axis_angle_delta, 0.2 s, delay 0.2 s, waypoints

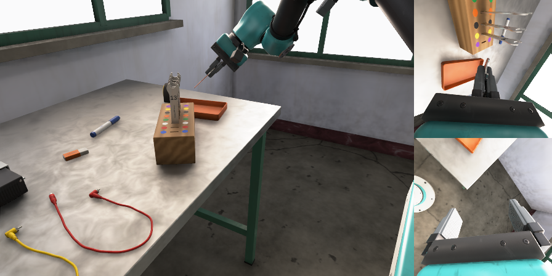R 554 -456 345, 48 21 -85, 83 -42 36, 94. L 699 -108 181, 58 40 -71, 65 29 70, 1. Camera 209 534 393, 55 -69 -47, -79 -61 -2

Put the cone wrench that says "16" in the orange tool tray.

right position: 0.0 0.0 0.0; rotation: -0.05 0.14 0.99 0.6
left position: 2.1 -2.5 -2.2; rotation: -0.66 -0.34 0.67 17.1; gripper: 0.0
